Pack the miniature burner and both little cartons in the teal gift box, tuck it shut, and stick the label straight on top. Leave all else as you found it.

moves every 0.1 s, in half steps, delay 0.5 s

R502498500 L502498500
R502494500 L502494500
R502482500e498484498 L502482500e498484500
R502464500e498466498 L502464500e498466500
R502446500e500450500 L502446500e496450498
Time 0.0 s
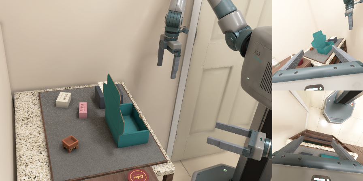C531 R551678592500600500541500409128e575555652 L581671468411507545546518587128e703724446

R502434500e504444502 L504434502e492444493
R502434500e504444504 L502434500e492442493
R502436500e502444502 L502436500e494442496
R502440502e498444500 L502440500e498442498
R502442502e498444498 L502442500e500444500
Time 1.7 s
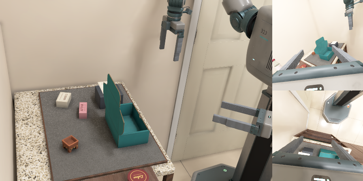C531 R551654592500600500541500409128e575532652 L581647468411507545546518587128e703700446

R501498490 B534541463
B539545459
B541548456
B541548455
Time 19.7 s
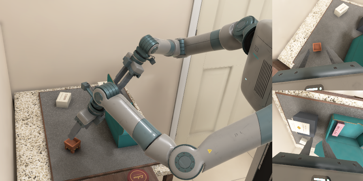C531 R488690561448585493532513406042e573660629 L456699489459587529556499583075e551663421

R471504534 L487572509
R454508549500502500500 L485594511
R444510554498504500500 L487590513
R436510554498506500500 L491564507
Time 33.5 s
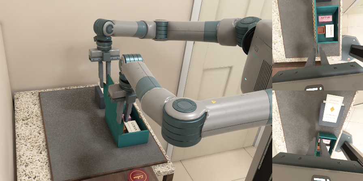C531 R478683552506598483594500533017e542632613 L500683491494599513591500543018e538613403

R502498498502504500500 L502498498500496500500
R508496499506522500500 L508498501496480498500
R514496501510544503500 L512496505492460495500
R522496502518566503500 L517496509487438491500
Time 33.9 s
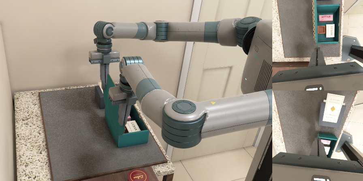C531 R478685552506598483594500533002e542633613 L500685491493599513590500544002e538614403

R528496500522580502500 L519496513483424487500
R530496496526590500500 L521496518483416485500
R531496492526594498500e485500479 L519496521485412483500
R531496486525598494500e476480474 L516498523487410481500
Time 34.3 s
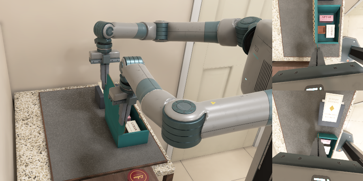C531 R478685552505598483596500527002e542633613 L501685491493599513587500549002e538614403

R529496482525598492500e468458472 L514496525489410479500
R528496480523596490500e466450469 L510498525491412479500
R526498478521594489500e466456465 L508498527493414481500
R524498478515588491500e474472470 L506500527495418486500
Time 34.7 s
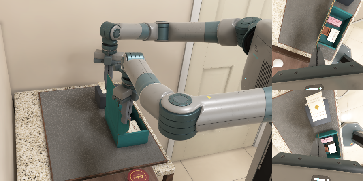C531 R482685553500600493599499483002e543634615 L503685493496600504561499580002e536613409

R522500478511582493500 L506500525497424490500
R518500479508570495500 L505502520497434492500
R515502483504558498500 L505502516498448496500
R517506491499538508500 L513506513497466508500
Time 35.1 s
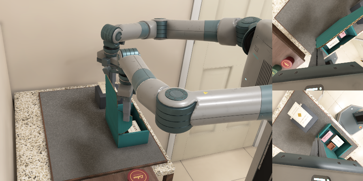C531 R485684551503600501580498439002e540629612 L504684496504600501520498598002e535614417

R524510500493520520500 L521510512495482520500
R532518506488508533500 L531518512489492535500
R537524511483504545500 L539524513485496545500
R539532513480502553500e593542595 L541532513482498553500
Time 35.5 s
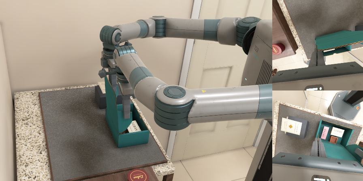C531 R488684547508600503540499408002e538626610 L504684500508600503474500596002e534614421

R539538513478500557500 L541538511480500557500
R537542513478500559500 L537542511480500559500
R533546510478500557500 L535546509480500559500e496512580
R529546508480500553500 L529546508482500555500
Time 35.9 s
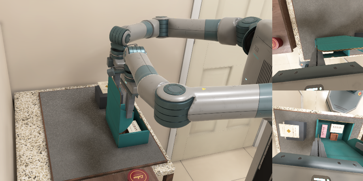C531 R491685547494600498528500404002e542628615 L506685502495600498463499593002e534613421

R526544508482500549500 L526542506484500551500
R520534505487500537500 L520534503489500537500
R516526503490500523510 L514524501492500526500
R512516501495500510500 L510514501
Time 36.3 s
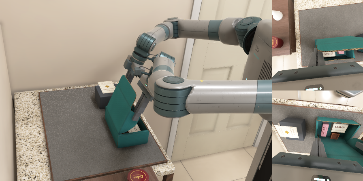C531 R497690549460591486529498404002e559634632 L512690504461591487463498593002e533611428

R508508499498500502500 L506508498500500504500
R504500496
R506496498
R524480506
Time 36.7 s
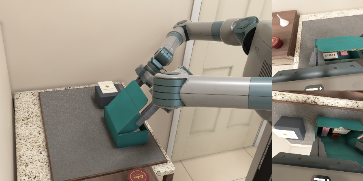C531 R500696550436574478530497405002e576640642 L516697505437574478464497593002e534615443

R539462515
R536450531504494496500
R515448543509486493500
R472454548513474487500
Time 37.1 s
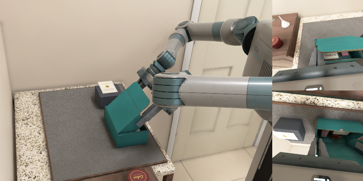C531 R501698550434572477530496405012e579642643 L516697505433571477464496593002e534617447

R435460541517466483500
R419456508517458481500
R424452468515456481500e417476460
R461454427513454481500
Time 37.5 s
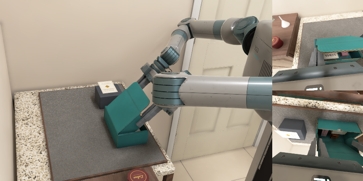C531 R505693554436573477531497405012e582638646 L516698505433571477464496593002e534617447

R503464400513454481500
R538480394513456483500
R555496408511460487488
R557512438507472490500
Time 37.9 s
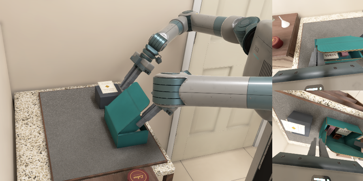C531 R496686559447581472548501412012e581628648 L516698505433571477464496593002e534617447

R548520467 L504502498502500498510
R533518488
hold
R510504497500498500500
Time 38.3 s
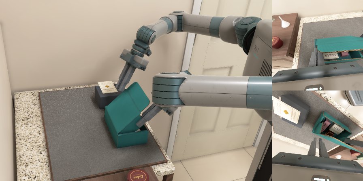C531 R495681545464587467569501427012e566627639 L516698505433571477464496593002e534617447

L510498501
R504500498 L547490515
L587482522
L605472492
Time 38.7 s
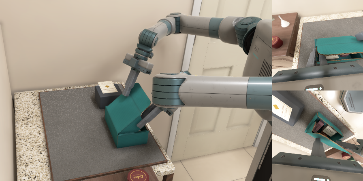C531 R502684539470589466575500434000e562629636 L516698505434571477464496593012e534617447

R504502500500498500500 L594462449498502500500e496474496
R514514503500490500500 L553448432490510497500e491426481
R526530506500480498500 L508434438480520495500e488392471
R535548511500470498500 L467416456469532490500e493372461
